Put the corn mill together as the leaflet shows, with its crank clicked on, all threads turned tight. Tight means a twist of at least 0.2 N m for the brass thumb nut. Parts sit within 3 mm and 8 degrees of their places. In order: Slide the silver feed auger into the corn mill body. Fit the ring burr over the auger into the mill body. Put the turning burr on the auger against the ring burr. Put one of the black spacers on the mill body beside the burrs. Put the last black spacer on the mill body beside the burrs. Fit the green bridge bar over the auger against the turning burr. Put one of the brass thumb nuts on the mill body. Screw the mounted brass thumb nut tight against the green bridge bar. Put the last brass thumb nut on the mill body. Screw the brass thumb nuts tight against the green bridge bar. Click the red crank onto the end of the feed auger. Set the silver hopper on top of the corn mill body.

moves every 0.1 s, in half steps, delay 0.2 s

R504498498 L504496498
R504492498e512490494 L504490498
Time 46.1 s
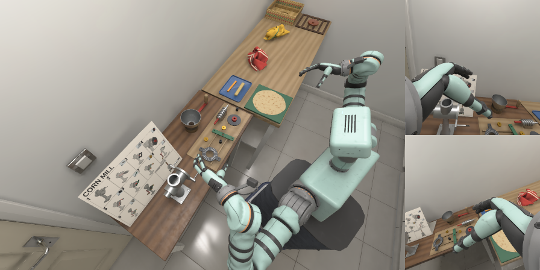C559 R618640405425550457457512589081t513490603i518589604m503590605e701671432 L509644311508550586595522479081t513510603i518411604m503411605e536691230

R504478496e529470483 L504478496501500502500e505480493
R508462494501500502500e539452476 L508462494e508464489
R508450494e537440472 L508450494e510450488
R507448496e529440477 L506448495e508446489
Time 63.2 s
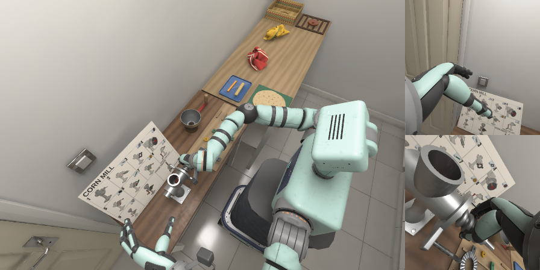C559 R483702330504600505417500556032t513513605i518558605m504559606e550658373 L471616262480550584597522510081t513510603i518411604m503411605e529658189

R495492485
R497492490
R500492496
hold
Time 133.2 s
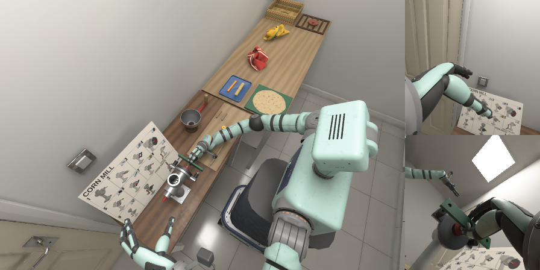C559 R487702334445501417500400499020t512521604i518553605m504554605e576706393 L471616262480550584597522510081t513510603i518411604m503411605e529658189

Rt500506498i500497499
R502496499t500506499m500499500
Rt501508499
Rt501513497i499495498m500497499
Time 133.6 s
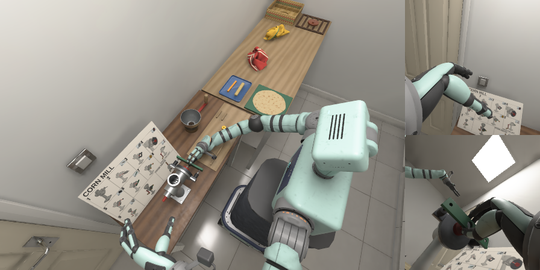C559 R486702333445501417500400499020t512521604i518553605m503554605e575705391 L471616262480550584597522510081t513510603i518411604m503411605e529658189

Rt502515496i499494498
Rt501512497
Rt501510498i500495499
R504496498
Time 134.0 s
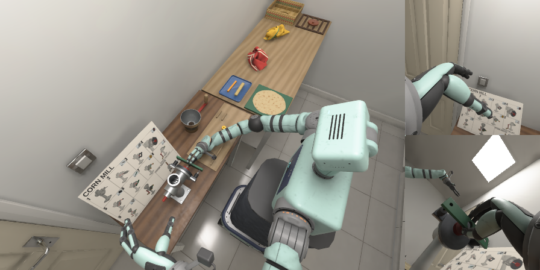C559 R486702333445501417500400499020t512521604i518553605m503554605e575705391 L471616262480550584597522510081t513510603i518411604m503411605e529658189

R500496496
R497496490
R497496488t500509498i500496499m500498499
R496496487t500507498
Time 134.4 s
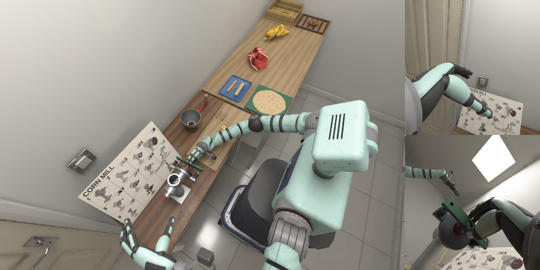C559 R486702333445501417500400499020t513521605i518554605m503554605e574705391 L471616262480550584597522510081t513510603i518411604m503411605e529658189

R496496487i500497500m500499500
R497496490
R498496492t500510498i499495499m500498500
Rt500511498i499493498m500496499
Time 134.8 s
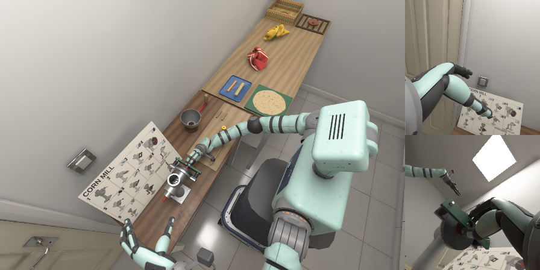C559 R485702330445501417500400499020t513521604i518554605m503554605e573705388 L471616262480550584597522510081t513510603i518411604m503411605e529658189

Rt500506499i500496498m500498499
Rt500504499i500498499m500499499
Rt500503499
Rt500505499
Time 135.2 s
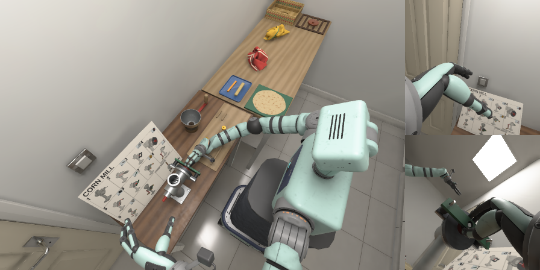C559 R484702329445501417500400499020t512521604i517554605m503554605e572705388 L471616262480550584597522510081t513510603i518411604m503411605e529658189

Rt500503500i500499500m500499500
Rt500501500i501500500m500500501
Rt500499500i500501500m500501500
Rt500498500i500502500m500502500
Rt500498500i500502500m500503500
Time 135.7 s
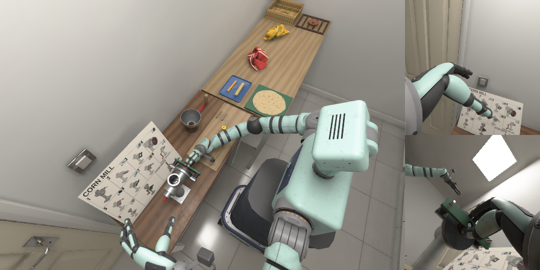C559 R484702329445501417500400499022t512520604i518555605m503555606e572705388 L471616262480550584597522510081t513510603i518411604m503411605e529658189

Rt500497500i500503500m500503500
Rt500491500i500509500m500509500
Rt500484500i500514500m500514500
Rt501483500i500515500m500514500
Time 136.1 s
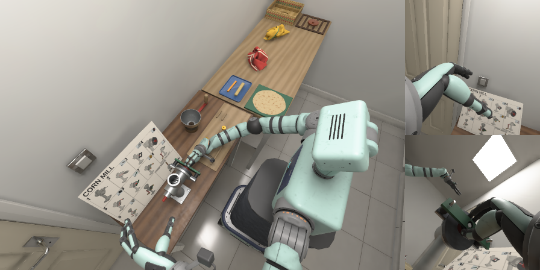C559 R484702329445501417500400499027t512518604i518557605m503558605e572705387 L471616262480550584597522510081t513510603i518411604m503411605e529658189

Rt500492500i500510500
Rt500499500
hold
hold
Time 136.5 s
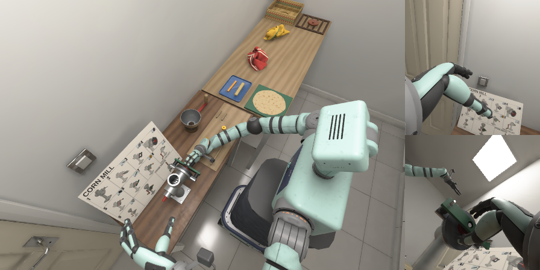C559 R484702329445501417500400499057t513503605i518573606m503572606e572705387 L471616262480550584597522510081t513510603i518411604m503411605e529658189

hold
R506498504
R511498513
R517498525504500498500
R523500538508500494500
R529504550516502488500
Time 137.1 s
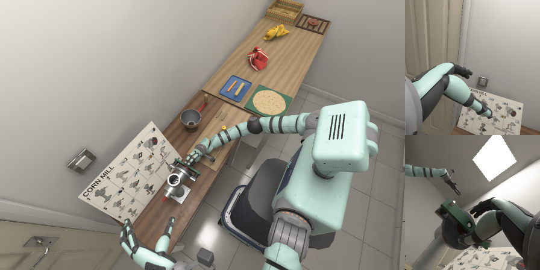C559 R485702330445501417500400498056t513505605i518574606m503573605e573705389 L471616262480550584597522510081t513510603i518411604m503411605e529658189

R532508560525502479500e542466586
R532512567535504472500e542442595
R530518570545504465500
R527520569550504460500
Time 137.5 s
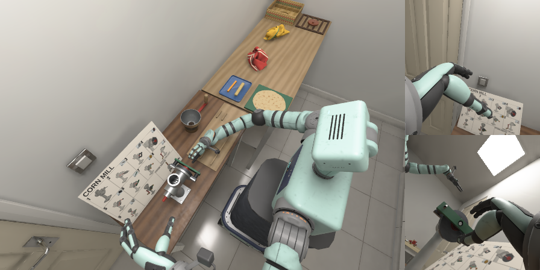C559 R490704341444517419490401486056t513505605i518574606m503573605e581702403 L471616262480550584597522510081t513510603i518411604m503411605e529658189

R526520567550506460500
R525520566550506460500
R523522566551504459500
R524522568551504459500
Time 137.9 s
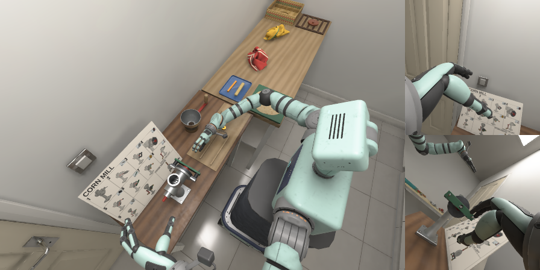C559 R496711356452559435463419455056t513505605i518574606m503573605e588682421 L471616262480550584597522510081t513510603i518411604m503411605e529658189

R524522568551506459500
R523524565550506460500
R521528561548506461500
R516532552541504466500
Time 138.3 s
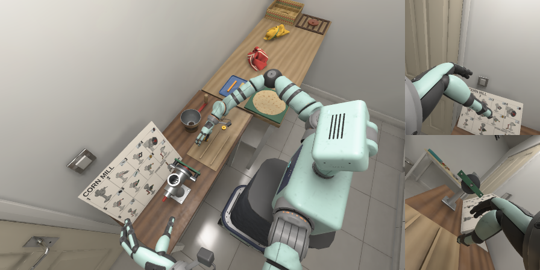C559 R501718372473590465441456433056t513505605i518574606m503573605e586653423 L471616262480550584597522510081t513510603i518411604m503411605e529658189

R513534540533504473500
R510532524523502482500
R508526512512500492500
R506518504
